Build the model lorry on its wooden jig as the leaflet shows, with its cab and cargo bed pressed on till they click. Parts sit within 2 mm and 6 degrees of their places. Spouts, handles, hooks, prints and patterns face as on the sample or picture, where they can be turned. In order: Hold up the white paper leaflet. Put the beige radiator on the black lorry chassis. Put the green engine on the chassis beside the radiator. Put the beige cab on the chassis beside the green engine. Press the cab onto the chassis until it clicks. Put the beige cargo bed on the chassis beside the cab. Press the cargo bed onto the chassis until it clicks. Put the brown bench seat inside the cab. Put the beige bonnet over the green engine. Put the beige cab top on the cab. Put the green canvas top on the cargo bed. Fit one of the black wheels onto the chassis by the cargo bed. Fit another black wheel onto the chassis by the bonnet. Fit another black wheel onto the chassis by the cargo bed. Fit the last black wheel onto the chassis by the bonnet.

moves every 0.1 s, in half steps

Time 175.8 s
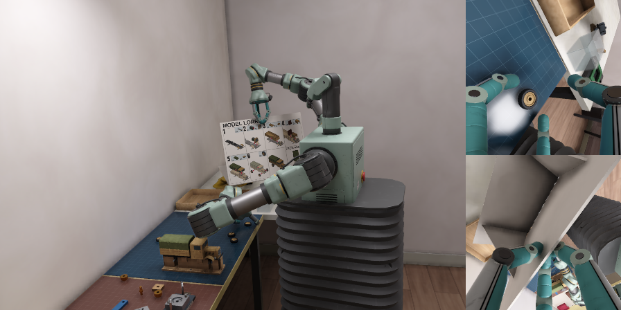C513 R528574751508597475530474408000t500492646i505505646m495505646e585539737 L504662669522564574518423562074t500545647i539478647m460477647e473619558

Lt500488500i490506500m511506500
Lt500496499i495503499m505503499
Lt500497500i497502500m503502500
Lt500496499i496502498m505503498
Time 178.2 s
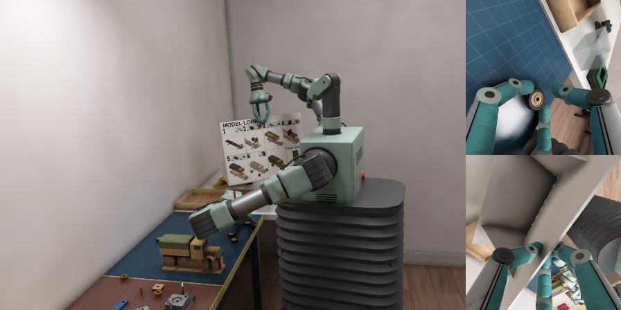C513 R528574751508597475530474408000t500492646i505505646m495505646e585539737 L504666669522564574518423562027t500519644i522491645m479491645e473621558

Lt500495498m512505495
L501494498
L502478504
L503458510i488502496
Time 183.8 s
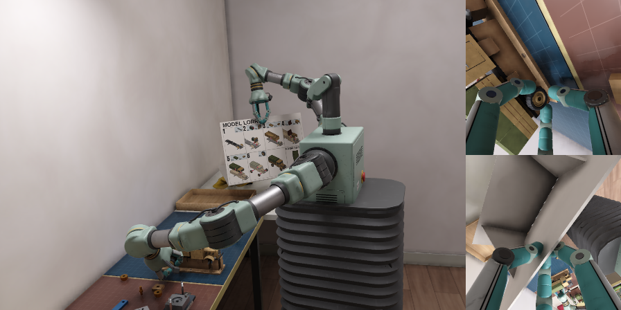C513 R528573751508597475530474408000t500492646i505505646m495505646e585539737 L437662570519571568482571432025t500516643i522492645m479493645e489602502

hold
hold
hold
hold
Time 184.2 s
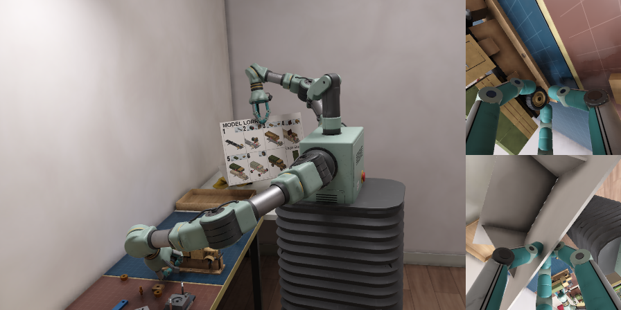C513 R528573751508597475530474408000t500492646i505505646m495505646e585539737 L437662570519571568482571432025t500516643i522492645m479493645e489602502

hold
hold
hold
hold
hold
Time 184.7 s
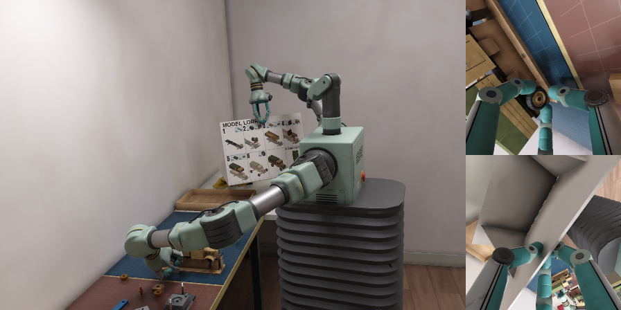C513 R528573751508597475530474408000t500492646i505505646m495505646e585539737 L437662570519571568482571432025t500516643i522492645m479493645e489602502

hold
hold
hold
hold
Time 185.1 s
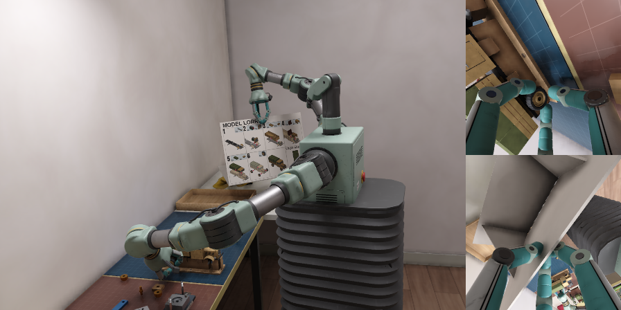C513 R528573751508597475530474408000t500492646i505505646m495505646e585539737 L437662570519571568482571432025t500516643i522492645m479493645e489602502

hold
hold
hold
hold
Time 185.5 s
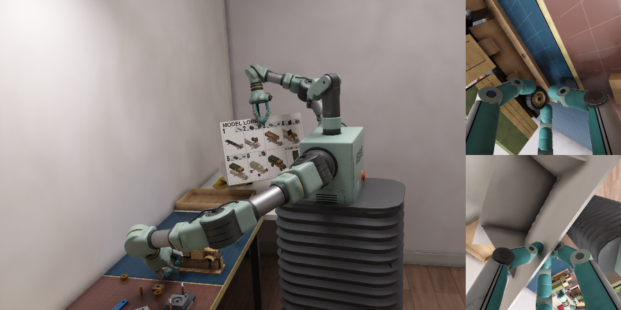C513 R528573751508597475530474408000t500492646i505505646m495505646e585539737 L437662570519571568482571432025t500516643i522492645m479493645e489602503

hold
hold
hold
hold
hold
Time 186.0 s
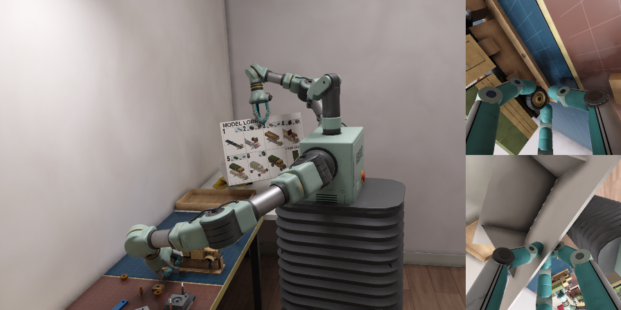C513 R528573751508597475530474408000t500492646i505505646m495505646e585539737 L437662570519571568482571432025t500516643i522492645m479493645e489602502

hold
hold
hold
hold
